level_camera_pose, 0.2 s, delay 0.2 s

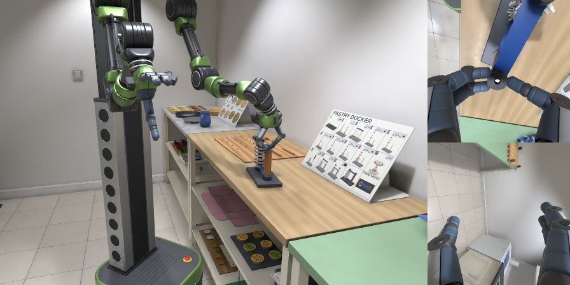R -125 108 674, 40 45 -79, 21 -89 -40, 126, tips 0 -75 146, 12 74 147, -12 74 147. L 218 332 1131, -2 100 0, 90 2 43, 21, tips 0 20 129, 12 -19 131, -12 -19 130. Base. Camera 482, 0 26 96, 100 -1 0
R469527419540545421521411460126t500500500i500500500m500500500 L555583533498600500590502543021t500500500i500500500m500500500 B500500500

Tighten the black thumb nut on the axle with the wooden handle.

L555583533500600500584500446006t500493496i500507497m500505497
